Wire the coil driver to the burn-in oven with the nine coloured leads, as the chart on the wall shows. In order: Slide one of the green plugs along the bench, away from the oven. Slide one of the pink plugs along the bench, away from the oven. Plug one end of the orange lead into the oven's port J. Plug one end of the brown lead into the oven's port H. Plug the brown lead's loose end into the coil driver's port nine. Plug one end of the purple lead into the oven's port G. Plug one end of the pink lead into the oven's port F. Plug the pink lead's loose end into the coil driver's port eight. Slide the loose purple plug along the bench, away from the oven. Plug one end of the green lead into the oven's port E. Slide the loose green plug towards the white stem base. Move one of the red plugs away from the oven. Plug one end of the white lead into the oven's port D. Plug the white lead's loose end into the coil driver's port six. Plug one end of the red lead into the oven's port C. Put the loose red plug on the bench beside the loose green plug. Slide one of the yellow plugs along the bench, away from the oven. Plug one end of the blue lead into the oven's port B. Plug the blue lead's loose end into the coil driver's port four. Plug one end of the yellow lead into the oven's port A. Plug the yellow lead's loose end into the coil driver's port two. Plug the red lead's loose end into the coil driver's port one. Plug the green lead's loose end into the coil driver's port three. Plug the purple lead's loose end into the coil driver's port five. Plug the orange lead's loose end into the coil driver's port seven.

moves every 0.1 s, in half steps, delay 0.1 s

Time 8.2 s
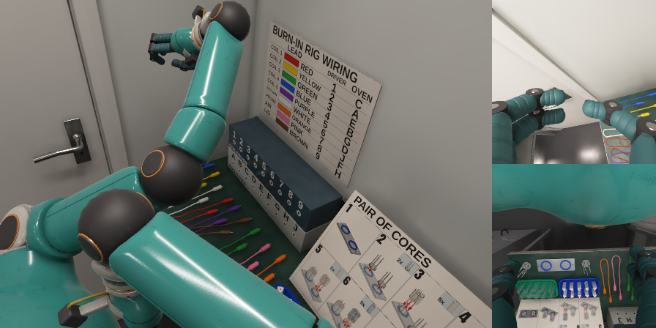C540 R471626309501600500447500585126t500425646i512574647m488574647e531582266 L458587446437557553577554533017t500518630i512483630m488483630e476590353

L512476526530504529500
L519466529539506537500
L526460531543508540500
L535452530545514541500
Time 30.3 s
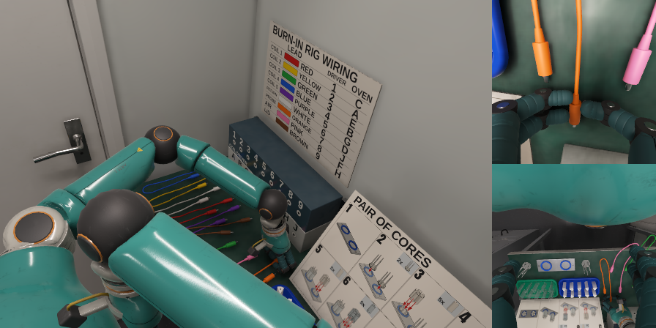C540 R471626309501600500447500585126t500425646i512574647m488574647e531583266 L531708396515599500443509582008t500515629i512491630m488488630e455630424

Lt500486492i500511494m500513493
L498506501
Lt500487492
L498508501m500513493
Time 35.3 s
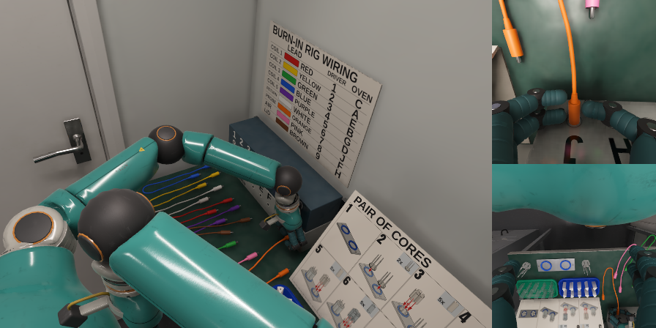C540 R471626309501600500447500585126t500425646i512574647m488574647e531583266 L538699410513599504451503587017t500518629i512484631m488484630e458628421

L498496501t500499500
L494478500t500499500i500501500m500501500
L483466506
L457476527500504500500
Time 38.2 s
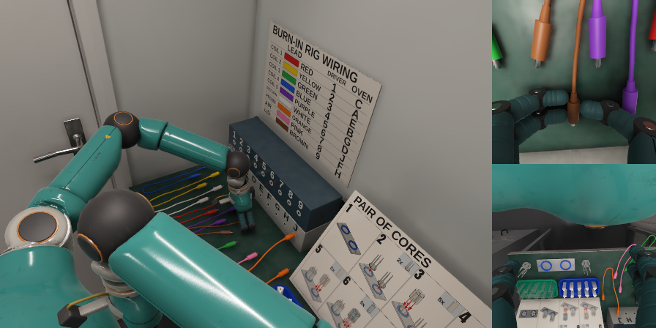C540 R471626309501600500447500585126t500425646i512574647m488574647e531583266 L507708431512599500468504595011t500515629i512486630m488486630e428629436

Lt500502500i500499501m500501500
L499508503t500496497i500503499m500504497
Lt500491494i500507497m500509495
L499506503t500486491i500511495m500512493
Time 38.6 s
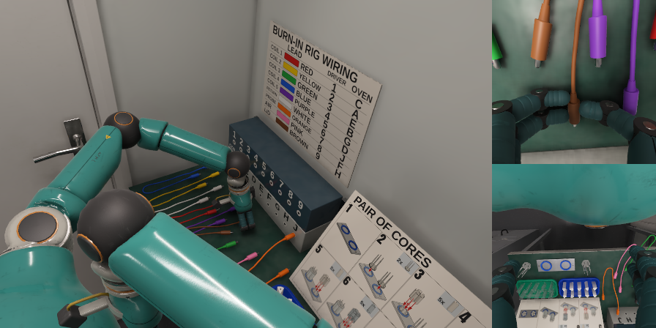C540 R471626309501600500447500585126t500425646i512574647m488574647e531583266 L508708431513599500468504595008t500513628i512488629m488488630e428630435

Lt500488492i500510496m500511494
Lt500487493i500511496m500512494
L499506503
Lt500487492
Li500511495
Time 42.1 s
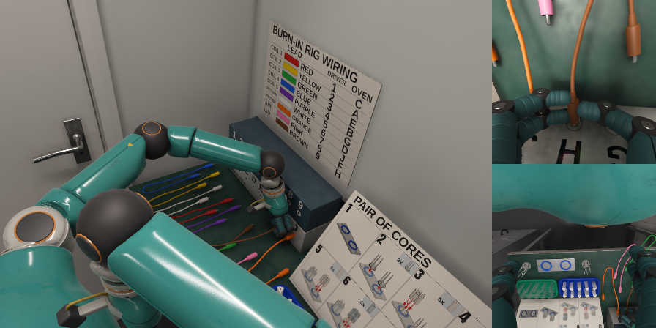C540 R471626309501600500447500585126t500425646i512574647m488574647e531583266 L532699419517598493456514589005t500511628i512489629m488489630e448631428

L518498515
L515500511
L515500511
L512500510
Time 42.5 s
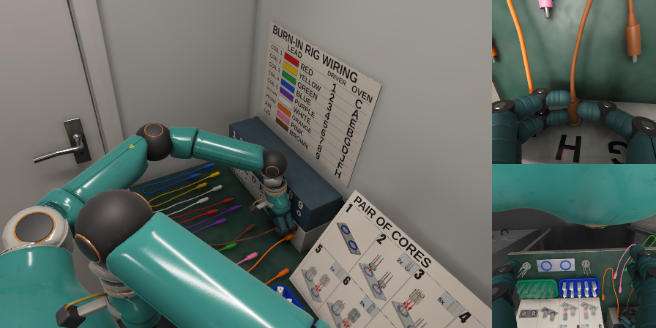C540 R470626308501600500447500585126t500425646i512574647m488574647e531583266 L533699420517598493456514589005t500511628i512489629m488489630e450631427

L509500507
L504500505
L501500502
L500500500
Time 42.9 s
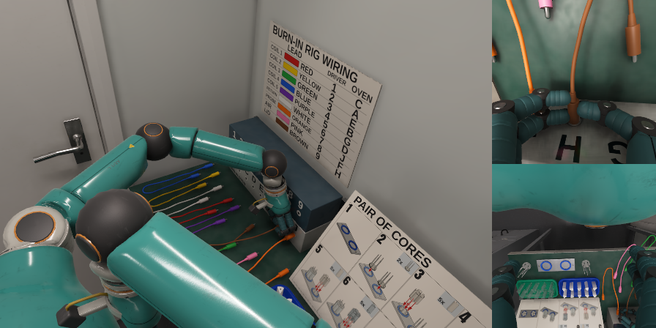C540 R471626309501600500447500585126t500425646i512574647m488574647e531583266 L533699420518598493456514589005t500511628i512489629m488489630e449631428

L500500500
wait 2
Lt500487492
Lt500493496i500505498m500507497
Lt500502500i500498500m500499499
Lt500506501i500494501m500495500
Lt500507501i500494501m500494500
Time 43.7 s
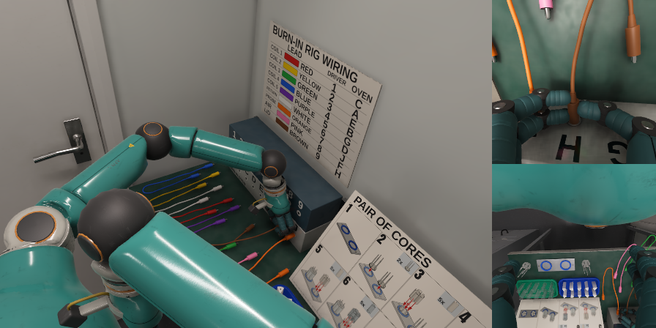C540 R471626309501600500447500585126t500425646i512574647m488574647e531583266 L533699419518598493456514588006t500512628i512489630m488488631e449631428

Li500494501m500495500
Lt500502501i500498501m500498501
hold
L498494501m500501500
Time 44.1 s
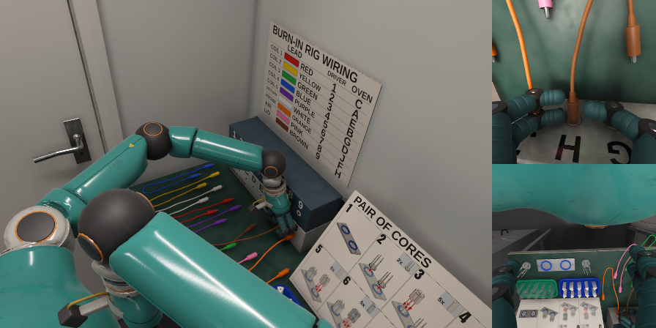C540 R471626309501600500447500585126t500425646i512574647m488574647e531583266 L533699420518598493456514588019t500518629i512483631m488483630e448631428

L496476500500498500500
L481466501501490502500
L452480503504476505500e461470515
L430500507507466506500
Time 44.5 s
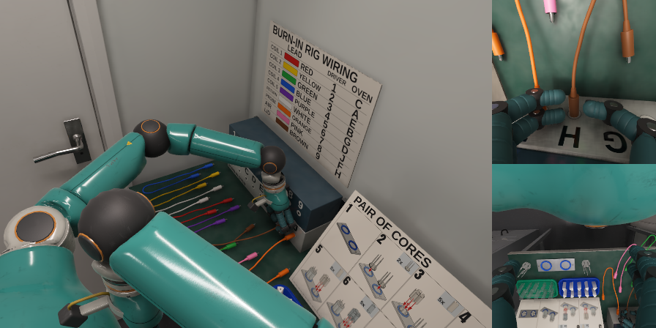C540 R471626309501600500447500585126t500425646i512574647m488574647e531583266 L532696419518598493454514588018t500518630i512483631m488483631e447629428

L421508510509460507500
L425508511507460508500
L443506506505470507500
L465504503502482506500
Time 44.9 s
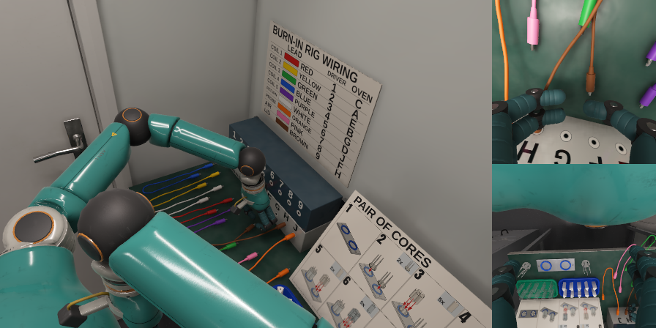C540 R471626309501600500447500585126t500425646i512574647m488574647e531583266 L517696422514599503432507573018t500518630i512483631m488484631e435624433

L484502502501492504500
hold
hold
hold
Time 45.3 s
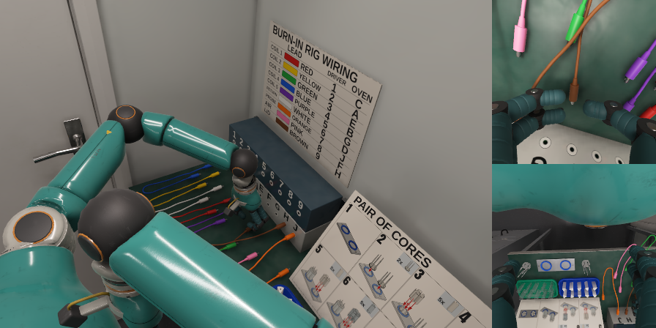C540 R471626309501600500447500585126t500425646i512574647m488574647e531583266 L510696422510599507424503565018t500518630i512483631m488484631e432623433

L504520500499504498500
L507538502499506498500
L503544503500506500500
L503538501e506508500
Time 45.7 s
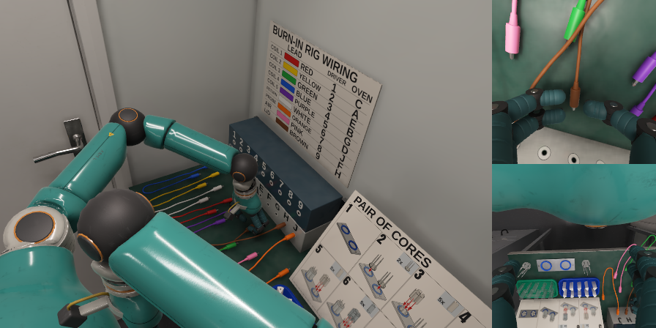C540 R471626309501600500447500585126t500425646i512574647m488574647e531583266 L511701423511599506426504567018t500518630i512483631m488484631e433625434

L500532500
L500526500
L500518500
hold
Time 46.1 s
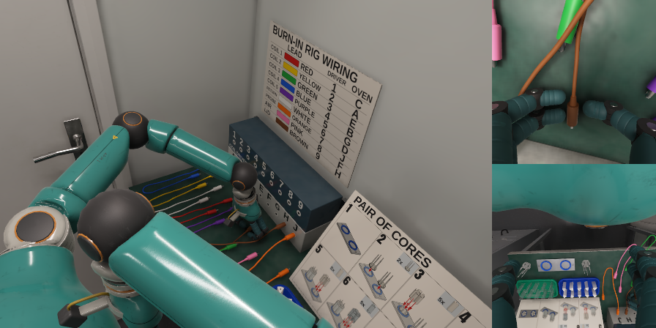C540 R471626309501600500447500585126t500425646i512574647m488574647e531582266 L511708423511599506427504568018t500518630i512483631m488484631e434628433

hold
hold
L501498504
L504492505t500499500
L506498504
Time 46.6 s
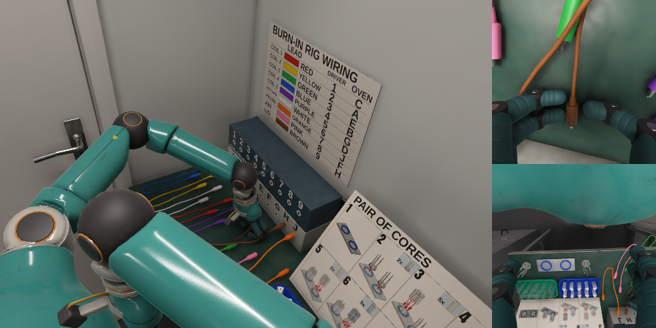C540 R471626309501600500447500585126t500425646i512574647m488574647e531583266 L511707423511599506426504568018t500518630i512483631m488484631e435628433

L506508504
hold
hold
L498504501t500501500
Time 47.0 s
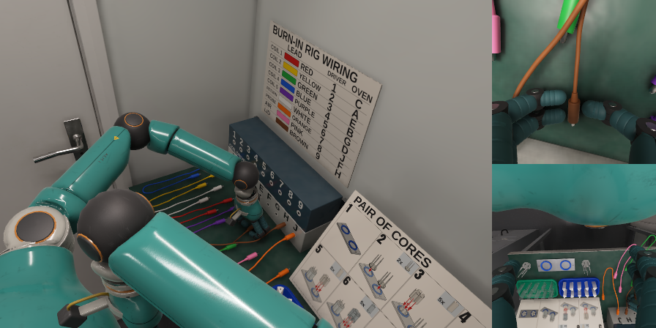C540 R471626309501600500447500585126t500425646i512574647m488574647e531583266 L512708424511599506427504568016t500517629i512484630m488484631e435628433

hold
Lt500496500i500504501m500504500
L499506503m500505500
Lt500495500i500504500m500505500
L498508501t500496500i500504501m500505500
Lt500502500i500504501m500499500
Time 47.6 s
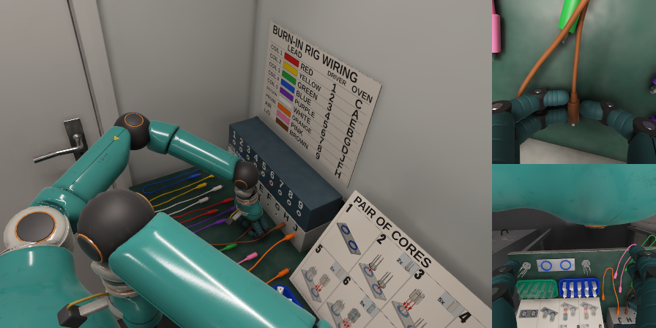C540 R471626309501600500447500585126t500425646i512574647m488574647e531583266 L513708424511599506427504568010t500514629i512487630m488487631e435628433

L498508501t500499499i500501500m500503499
Lt500493495i500506497m500508496
Lt500486492i500509495m500512493
Lt500485491i500511494m500513492
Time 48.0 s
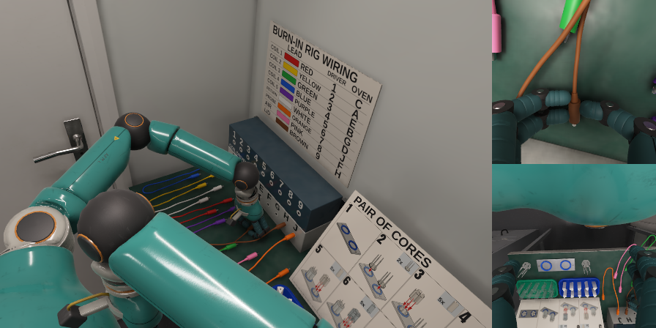C540 R471626309501600500447500585126t500425646i512574647m488574647e531583266 L513708424511599506427504568008t500513628i512489629m488489631e435628433

hold
Li500511495m500513493
L498508501
hold
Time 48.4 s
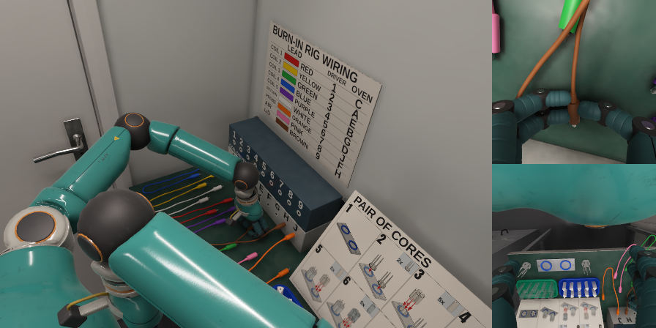C540 R471626309501600500447500585126t500425646i512574647m488574647e531583266 L513708424511599506427504568005t500512628i512489629m488489630e435628433

hold
L498484501
L499464498
L511448489502508499500
L523442476502514499500t500489494i500509496m500511495
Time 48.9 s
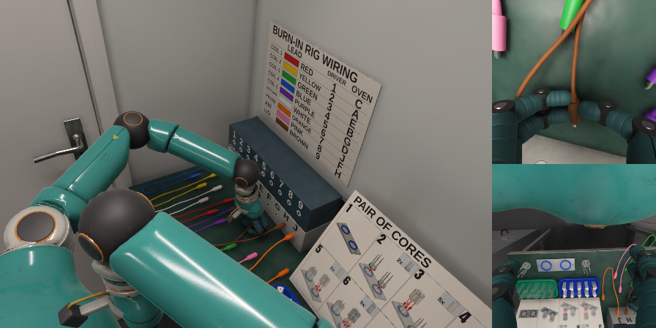C540 R471626309501600500447500585126t500425646i512574647m488574647e531583266 L513705424511599506426504568005t500512628i512490629m488489630e435627433

L534442466502518499500t500490495i500508497m500510496
L541444461500522500500i500508496
L543446460501522502500m500510495e538474477
L542444459503522501500
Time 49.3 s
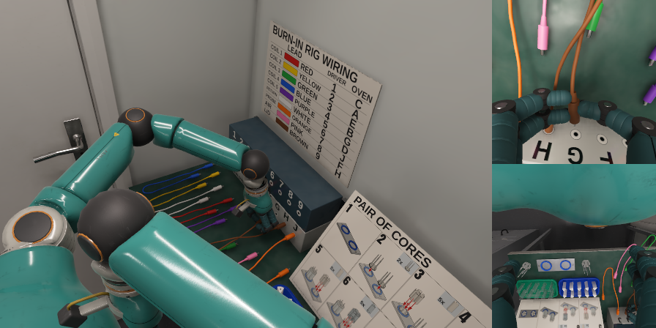C540 R471626309501600500447500585126t500425646i512574647m488574647e531583266 L519692417512599505436504577005t500512629i512490630m488489631e440623431

L542444459502524499500
L542448463500522500500
L538462477500516500500
L536476493502510499500
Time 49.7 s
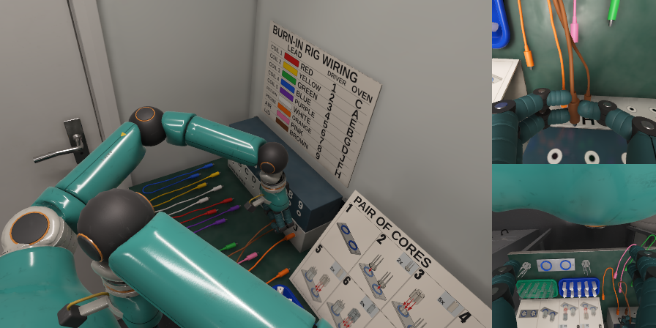C540 R471626309501600500447500585126t500425646i512574647m488574647e531583266 L529680408513599504450503587005t500512629i512490630m488490631e449618425

L522488500
L506496500499502498500
L500500500
hold
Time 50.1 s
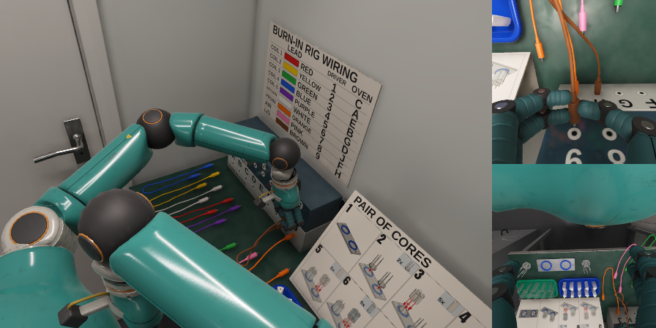C540 R471626309501600500447500585126t500425646i512574647m488574647e531583266 L534677407513599504455503589005t500512629i512490630m488490631e453618422

hold
hold
hold
hold
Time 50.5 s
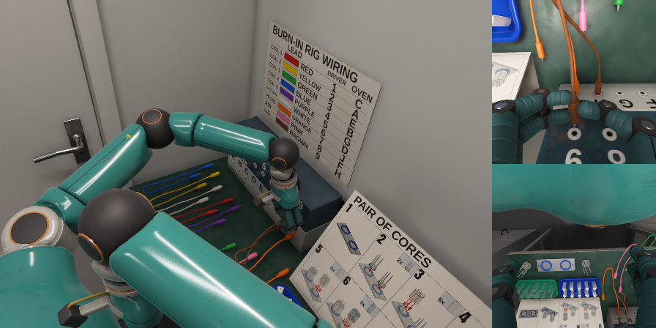C540 R471626309501600500447500585126t500425646i512574647m488574647e531583266 L534677407514599504455503589005t500512629i512490630m488490631e452618423

L505500502
L510500505
L510502505
L508502505
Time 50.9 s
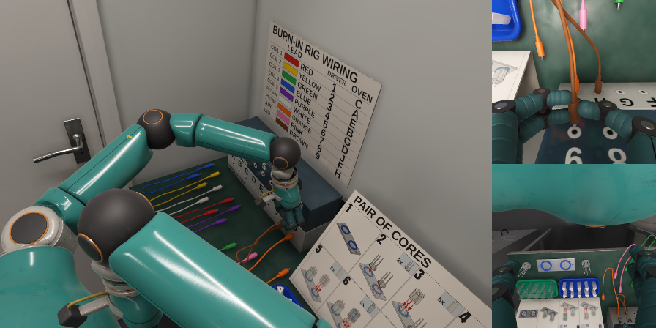C540 R471626309501600500447500585126t500425646i512574647m488574647e531583266 L535677408514599503455503589005t500512629i512490630m488490631e453618422

L510500505
L511500507
L511500507
L509500507
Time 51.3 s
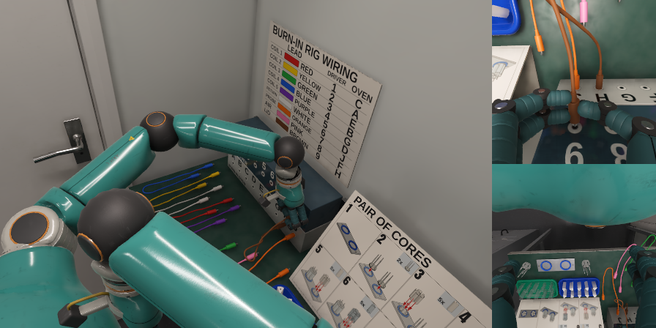C540 R471626309501600500447500585126t500425646i512574647m488574647e531583266 L537677409514599503455503589005t500512629i512490630m488490631e455619421

L512500508t500488493i500509495m500511494
L512500510t500486491i500511493m500513493
L514500510t500485490i500512492m500514492
L517500511
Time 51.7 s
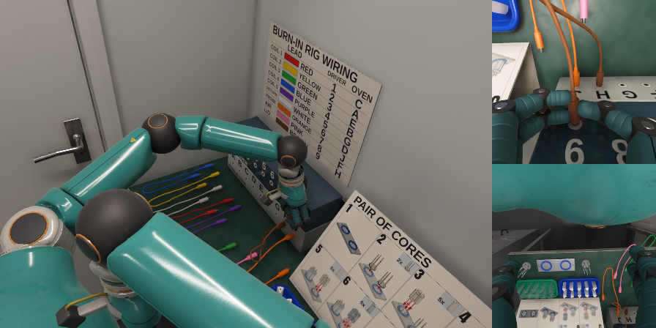C540 R470626309501600500447500585126t500425646i512574647m488574647e531583266 L538677410514599503455503589005t500512629i512490630m488490631e456619420

L520500514501498497500
L518502513i500512493
L518502513
hold
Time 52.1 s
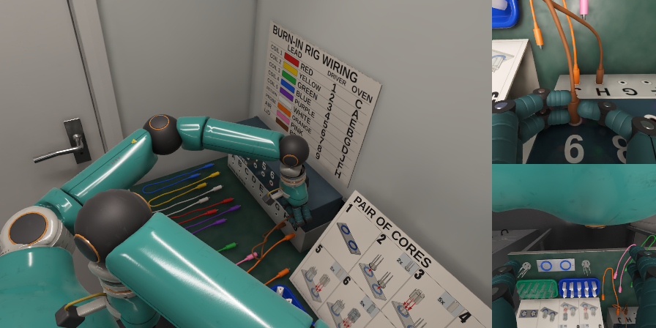C540 R470626308501600500447500585126t500425646i512574647m488574647e531583266 L539677410514599504455503589005t500512629i512490630m488490630e457620420

L514502510
L509502507
L506502504
L503502503
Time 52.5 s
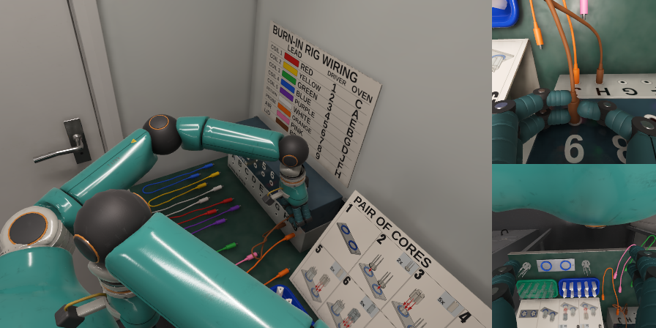C540 R470626308501600500447500585126t500425646i512574647m488574647e531583266 L539677410514599504455503589005t500512629i512490630m488490630e457620420

L501502502
hold
hold
L500500500
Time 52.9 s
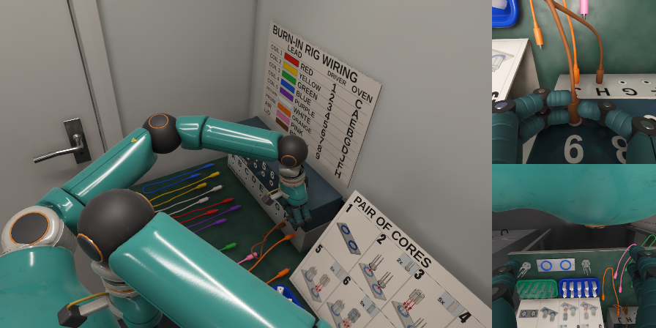C540 R471626309501600500447500585126t500425646i512574647m488574647e531583266 L539677410515599504454503589005t500512629i512490630m488490630e457620420

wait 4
Lt500487491i500511494m500513493
Lt500493495i500505497m500506496
Lt500502499i500497499m500497499
Lt500506501i500494501m500494500
Lt500506501i500493501m500494500
Lt500506501i500494501m500495500
Lt500502500i500498500m500498500
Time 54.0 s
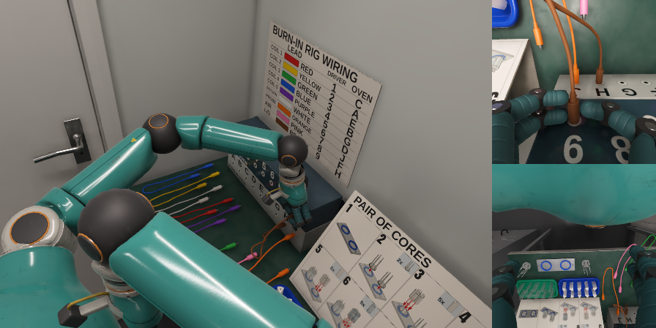C540 R471626309501600500447500585126t500425646i512574647m488574647e531583266 L539677410514599504454503589014t500516629i512485630m488485630e456619420

hold
L500490500t500499500
L497470499
L491448499
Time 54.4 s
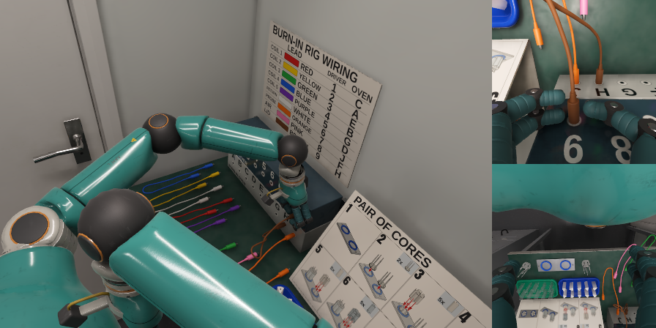C540 R471626309501600500447500585126t500425646i512574647m488574647e531583266 L539676410514599504454503589018t500518629i512483631m488483630e456619420

L481428501
L465438515501498502500
L447480541e448488528
L434518563498496501500e432502540
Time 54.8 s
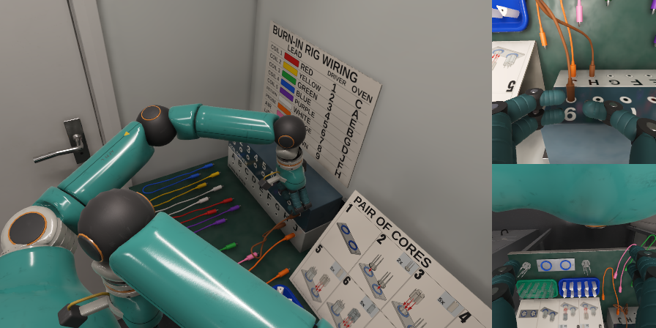C540 R471626309501600500447500585126t500425646i512574647m488574647e531583266 L535663411514599504454503589018t500518629i512483631m488483630e453614421

L430536569498496501500
L432542564499496503500
L434548559
L436554556499498503500
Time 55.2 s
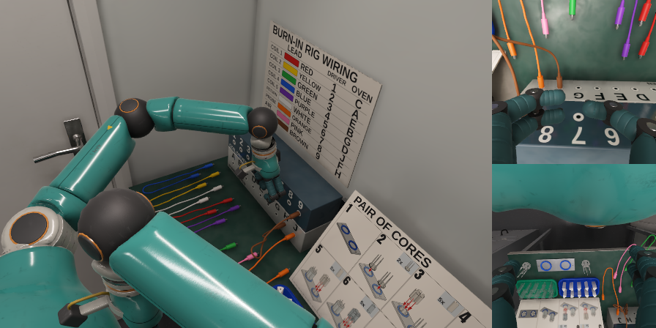C540 R471626309501600500447500585126t500425646i512574647m488574647e531583266 L522668424514599504452503588018t500518629i512483631m488483630e437616430

L437560554498496501500
L441568548e442518517
L446576539501496502500e451514512
L455574529
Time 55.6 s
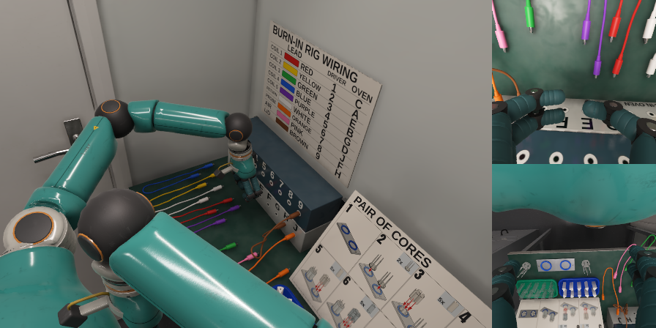C540 R471626309501600500447500585126t500425646i512574647m488574647e531583266 L506683437513599503450504586018t500518629i512483631m488483630e424621435

L467562521498498501500
L480544514498498501500
L491520505
hold
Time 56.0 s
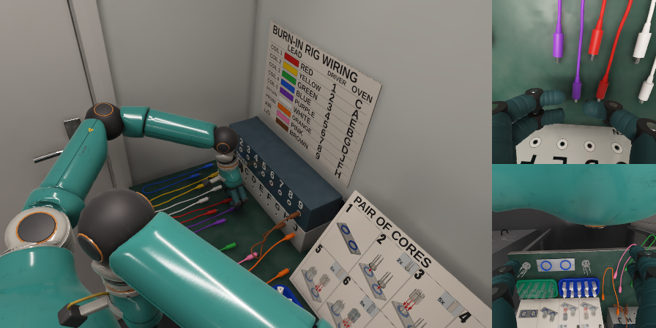C540 R471626309501600500447500585126t500425646i512574647m488574647e531583266 L499695442512599503448504585018t500518629i512483631m488483630e418625437

hold
hold
hold
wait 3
L504518500505500502500
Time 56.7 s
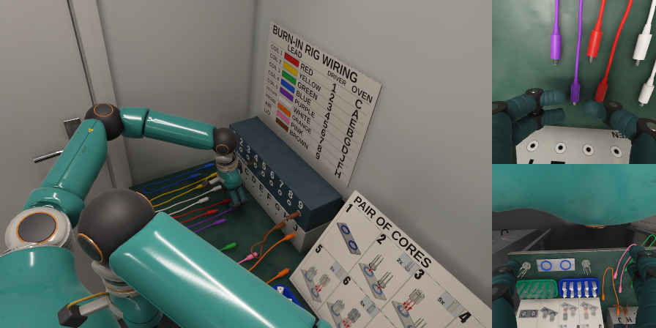C540 R471626309501600500447500585126t500425646i512574647m488574647e531583266 L498696442512599503448503585018t500518629i512483631m488483630e417625437

L505536502510500505500
L505540502510500505500
L504534500
L505524492503500501500
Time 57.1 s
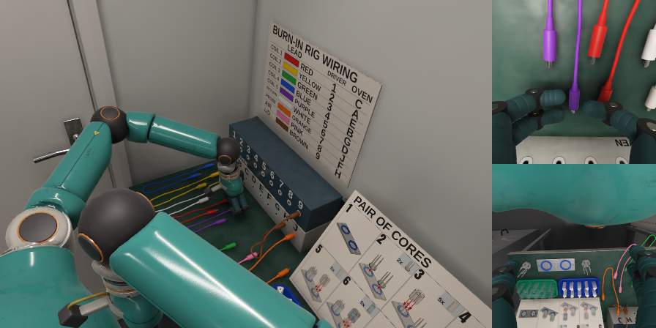C540 R471626309501600500447500585126t500425646i512574647m488574647e531583266 L499703442509599509448497585018t500518629i512483631m488483630e420627437

L508512486
L511506483497500499500
L510506486494500496500
L504510492492500495500
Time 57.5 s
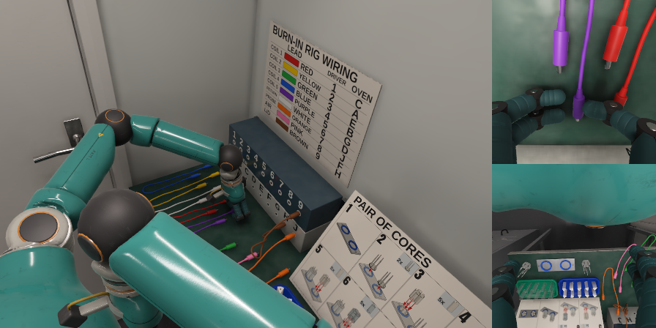C540 R471626309501600500447500585126t500425646i512574647m488574647e531583266 L501706439509599509448498585018t500518629i512483631m488483630e423629436

L500514500492500495500
L499510503
hold
Li500500501
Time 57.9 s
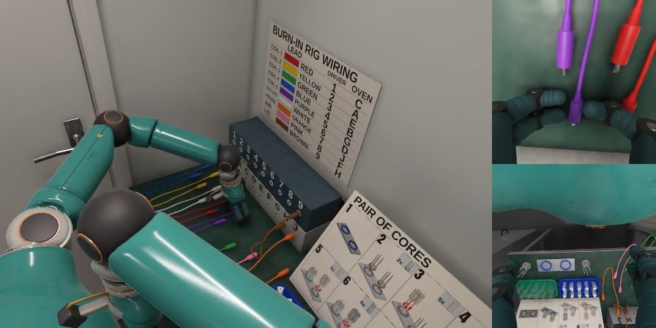C540 R471626309501600500447500585126t500425646i512574647m488574647e531583266 L501708439513599504448503585017t500518629i512483630m488483630e422630437

hold
Lt500496500i500503501m500504500
L499504503i500504501m500505500
L499506503t500496500
Lt500496500i500504501m500505500
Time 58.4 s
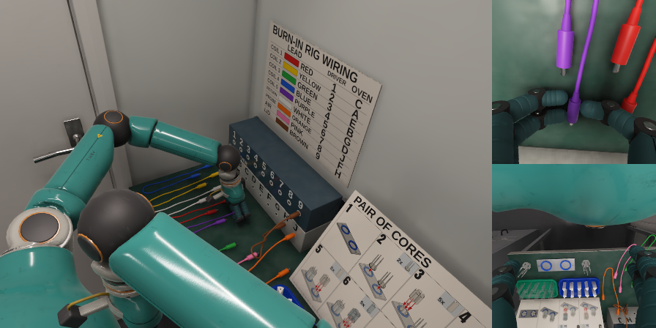C540 R471626309501600500447500585126t500425646i512574647m488574647e531583266 L501708439513599504448503585011t500515629i512486629m488486630e422630437

L500506500t500502500i500504501m500499500
Lm500499500
L498508501t500496497i500502499m500505497
Lt500489494i500505497m500510495
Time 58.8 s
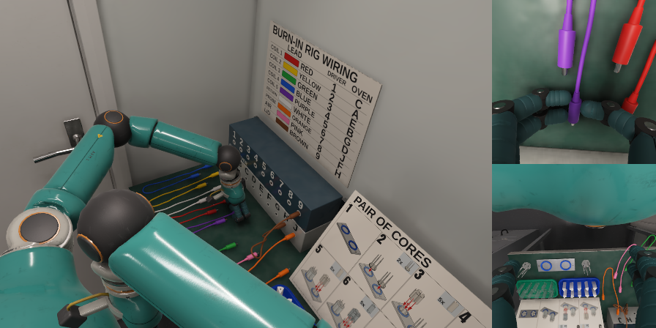C540 R471626309501600500447500585126t500425646i512574647m488574647e531583266 L502708439513599504448503585011t500516629i512489629m488486631e422630437

Lt500484491i500509495m500513493
L499506503t500487492m500511494
Lt500487493i500510496
Lm500512495
Lm500512494
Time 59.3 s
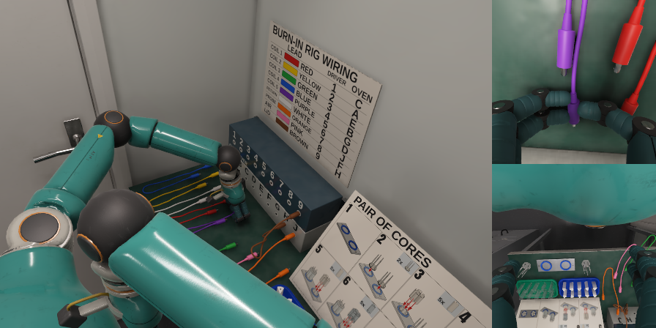C540 R471626309501600500447500585126t500425646i512574647m488574647e531583266 L501708439513599504448503585005t500511628i512489628m488489629e422630437

hold
hold
L500486500
L502470499
L517462487497502497500t500489493m500511494
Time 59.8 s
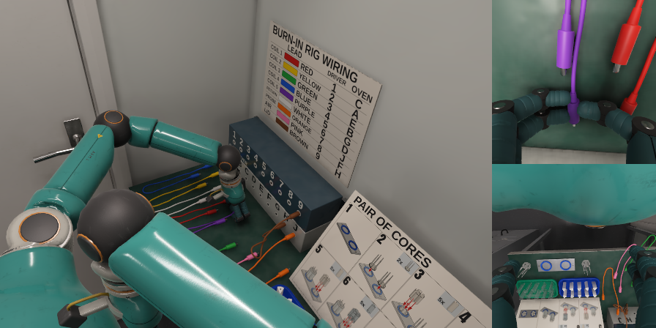C540 R471626309501600500447500585126t500425646i512574647m488574647e531583266 L501707439512599504448503585005t500511628i512489629m488489630e422630437

L531468475494504496500t500492495i500507496m500508496
L548480467493506494500
L557490464493506492500
L558494461493506492500
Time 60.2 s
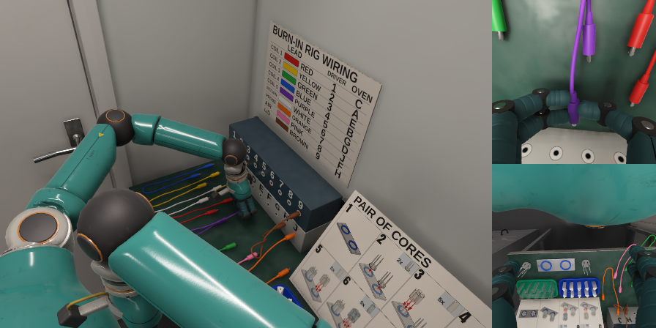C540 R471626309501600500447500585126t500425646i512574647m488574647e531583266 L508700434516599500450508586005t500512628i512489629m488489630e425629436

L555496458493504494500e547502489
L547498472497502497500
L539498490
L523498498499500498500
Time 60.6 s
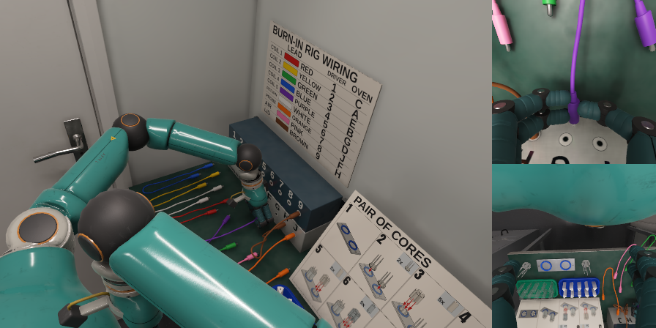C540 R471626309501600500447500585126t500425646i512574647m488574647e531583266 L520700426519598495453513587005t500512628i512489629m488489630e435630434

hold
hold
hold
hold
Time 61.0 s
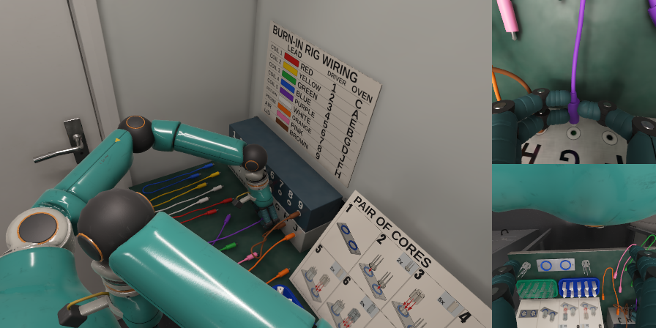C540 R471626309501600500447500585126t500425646i512574647m488574647e531583266 L523699426520598495453514587005t500512628i512489629m488489630e437630433

hold
L499500503
hold
L498502501
hold
L500500500
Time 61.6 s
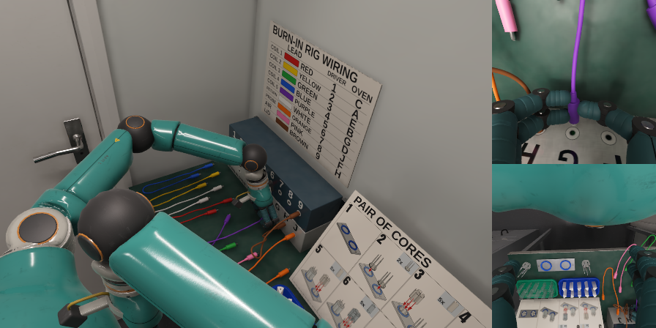C540 R471626309501600500447500585126t500425646i512574647m488574647e531583266 L522700426520598495453514587005t500512628i512489629m488489630e437630433

hold
L503498501
L507498502
L510498503
L511498502
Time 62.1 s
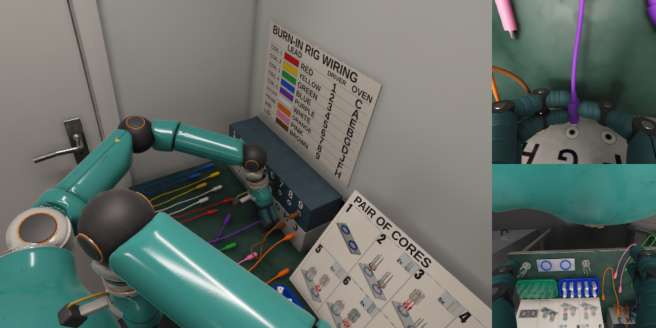C540 R471626309501600500447500585126t500425646i512574647m488574647e531583266 L523699427520598495453514587005t500512628i512489629m488489630e437630433

L510498505
L511498507
L509500507
L508500505
